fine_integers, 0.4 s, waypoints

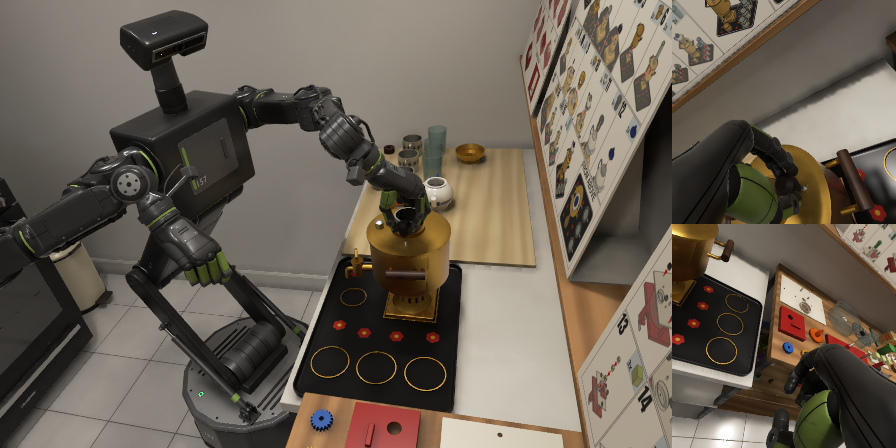R 392 -301 256, 0 0 -100, 100 0 0, 8, tips 17 31 106, 18 64 108, 7 43 74, -10 41 66, -22 39 60. L 647 -14 272, -1 0 -100, -83 -56 0, 17, tips 15 -27 124, 24 -57 125, 6 -62 125, -11 -43 56, -22 -42 51. Base. Camera 1024 -708 827, -51 65 -56, 83 55 -12
39178,-30085,25642,-22156,-22233,29,750,1747,3077,10621,1765,6359,10776,663,4297,7394,-1019,4051,6612,-2171,3882,5954,64742,-1398,27218,27709,-14757,-89,1705,1523,-2729,12413,2389,-5670,12495,621,-6198,12517,-1050,-4298,5579,-2199,-4209,5098,0,0,0

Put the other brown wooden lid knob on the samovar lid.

39162,-30089,25650,-22161,-22231,38,765,1682,3066,10690,1761,6348,10768,661,4305,7413,-1021,4056,6626,-2148,3882,5955,64956,-1694,26536,27630,-14454,-378,217,1617,-4339,11921,2235,-5036,12274,589,-5208,12120,-1073,-4332,5558,-2147,-4158,5159,2,0,-3
